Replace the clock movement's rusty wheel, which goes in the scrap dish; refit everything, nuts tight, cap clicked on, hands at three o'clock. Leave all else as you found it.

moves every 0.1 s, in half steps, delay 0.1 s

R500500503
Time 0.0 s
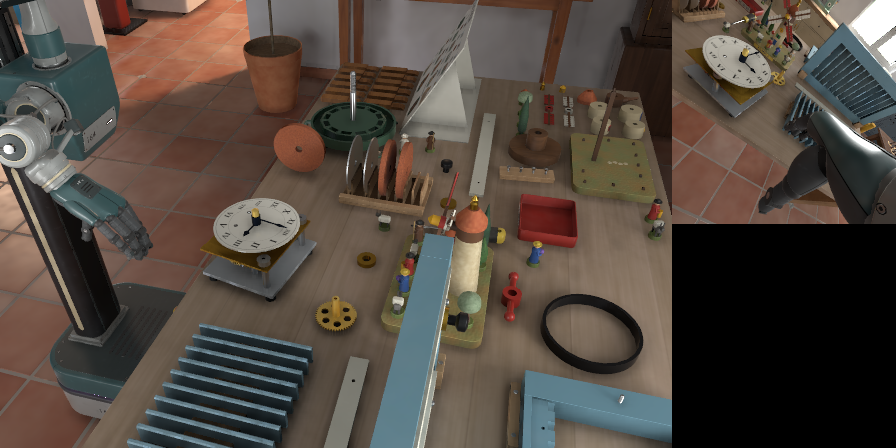C538 R404663446500600501597500475096t515488623i521606624m504606625r487607622l472604602e299599451

Rm500498500
Ri498500500m500481499r500489501l500498501
Ri496500500m500456485r500458494l502476507
Ri495500500m502445462r502437467l506446496
Rm502460457r503450448l507440468
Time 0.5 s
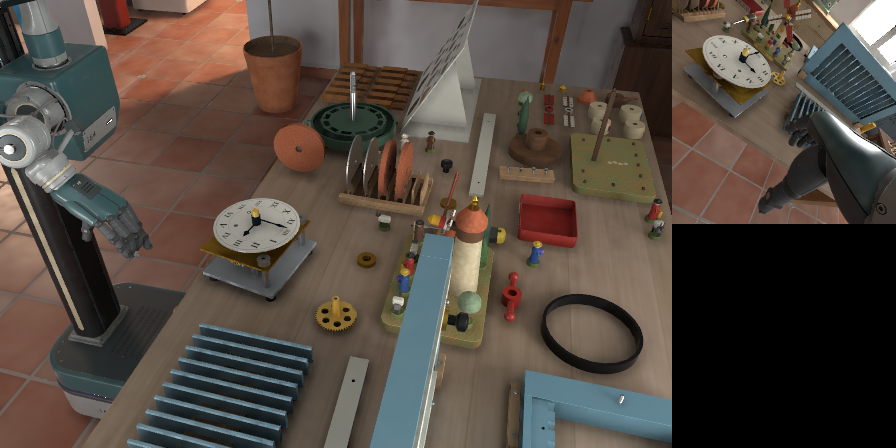C538 R404663446500600501597500475076t515488623i517605624m505552599r489549602l476561605e299599451

Ri498500500m502483470l505463455
Rr501497480l501490465
Rm500499494l500500486
Rm500500495r500501495l500501494
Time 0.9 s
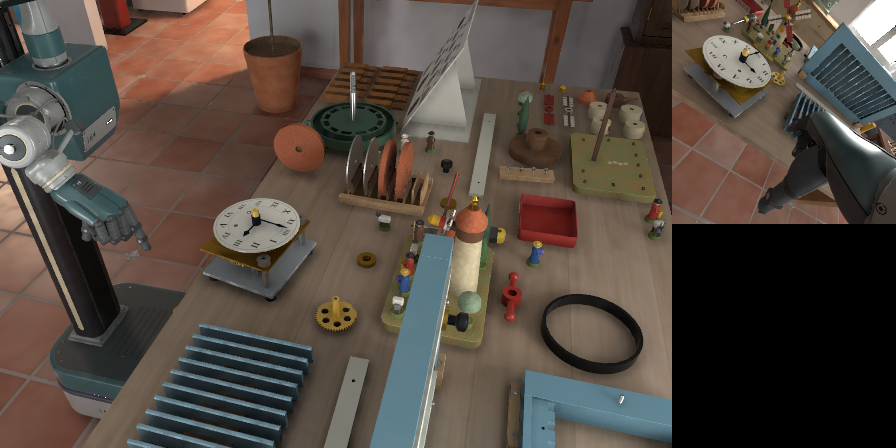C538 R404663446500600501597500475072t515488623i515605624m506543578r490539570l478539563e299599451

R500494503
R500486503r500500498e498490499
R499476502r500500499e498476499
R499466502e498466499
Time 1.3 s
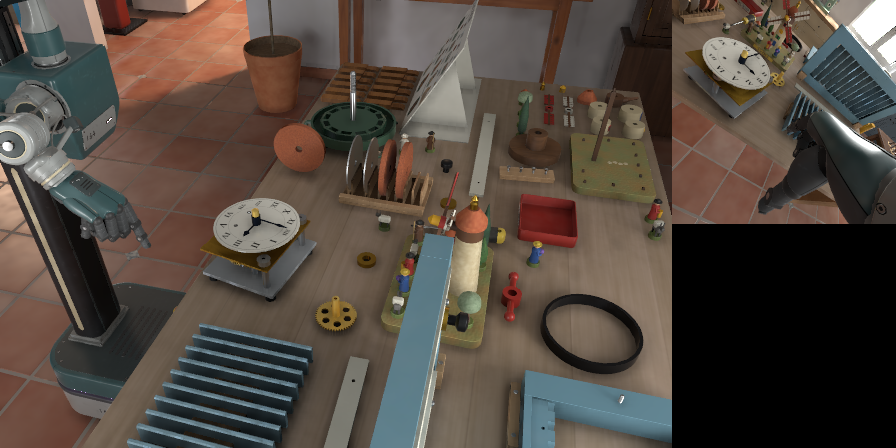C538 R404660446500600501597500475072t515488623i515606624m506543574r490540567l479539560e299596451

R500456503e498462499
R500446503e497460500
R500448503e497460500
R500454503e498460499
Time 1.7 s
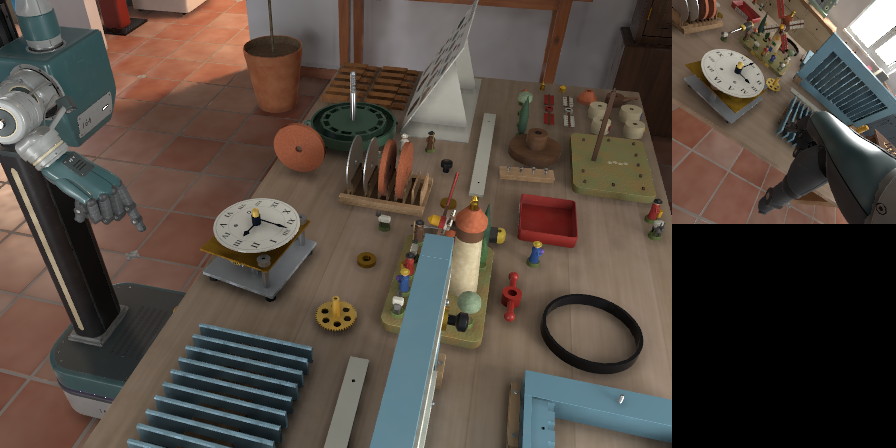C538 R404649446500600501597500475072t515488623i515606624m506543574r490540566l478539560e299587451

R499456502e498460499
R499456502e498460499
R500456503e498458499
R500458503e500458500
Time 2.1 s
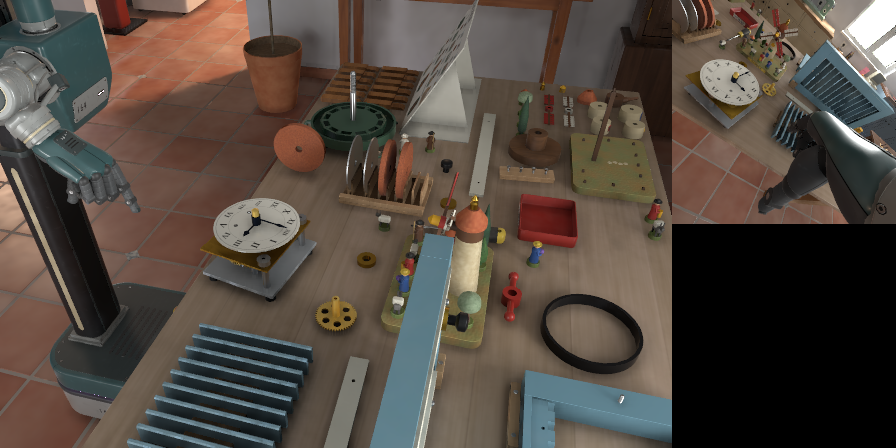C538 R404639446500600501597500475072t515488623i515606624m506543574r490540566l478539560e299577451

R500458503e498460499
R500458503e498460499
R500456503e498460499
R500458503e498460499
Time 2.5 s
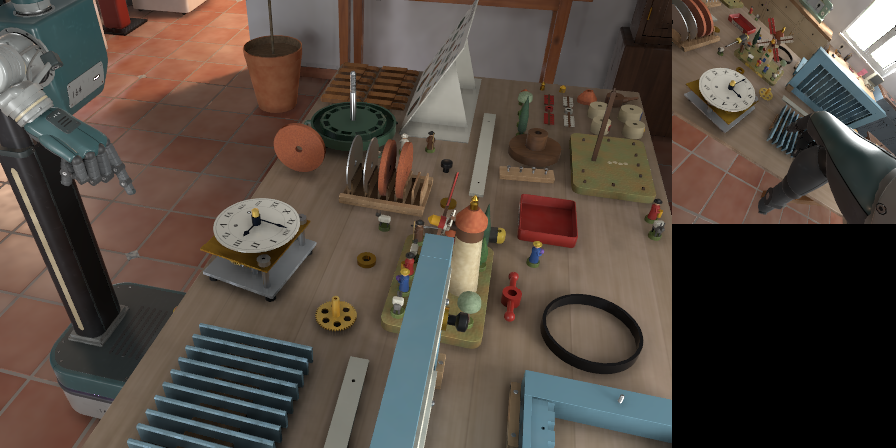C538 R404630446500600501597500475072t515488623i515606624m506543574r490540566l478539560e299568451

R500456503e498460499
R499458502e498460499
R499458502e498460499
R500462503e498460499
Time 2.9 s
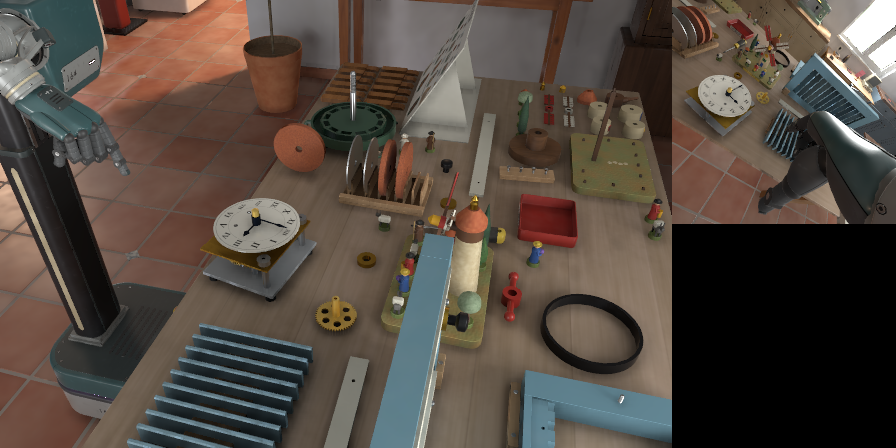C538 R404621446500600501597500475072t515488623i515606624m506543574r490540566l478539560e299559451

R500470503e501462498
R500484503e500476497
R499494504
hold
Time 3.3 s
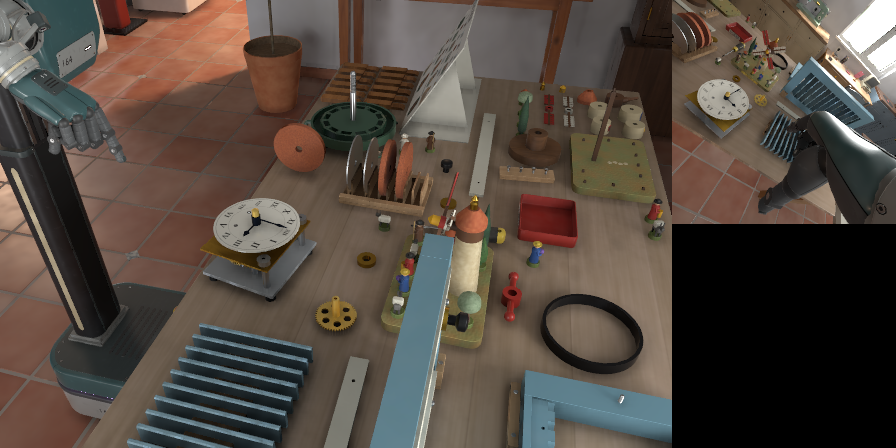C538 R404617446500600501597500475072t515488623i515606624m506543574r490540566l478539560e299553451

hold
hold
R517506511500496500500t500502500i500499500
R538516520500490500500t500507502i500493502
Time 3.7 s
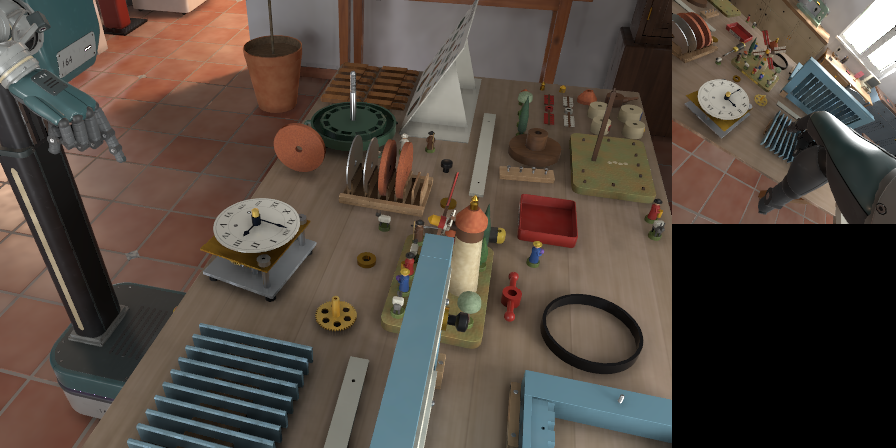C538 R405617447500600501597500476071t515488623i515605624m506543574r490540566l478539560e300553450

R564530532500482500500t500512501i500488501
R581538540498476499500t500513500i500485497
R582538542500476500500t500511496i500488494e585556440
R575532538500480500500t500509491i500489486
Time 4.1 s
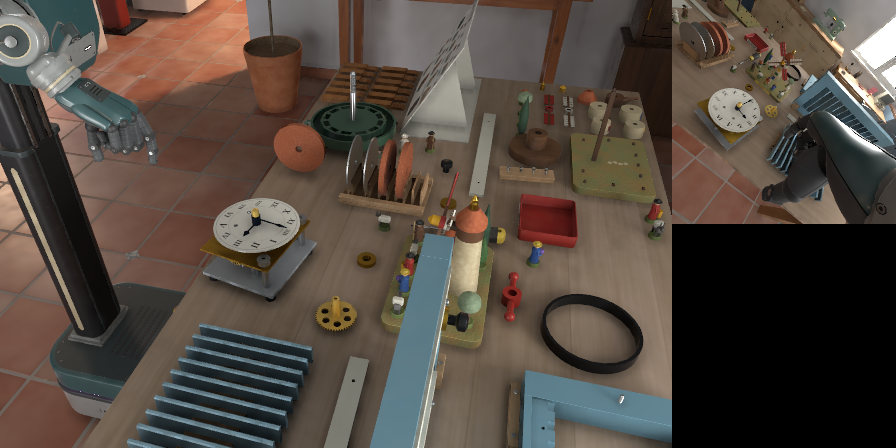C538 R423626455499600501600501493045t515505622i516586620m506543574r490540566l478539560e317561438

R567530534498482499500t501512484i501489486e581498483
R574532540498478499500t501510486i501490490e594460505
R583536547498474499500t501512491i501490496e614460513
R593542550500472497500t501511497i501491499e619480512
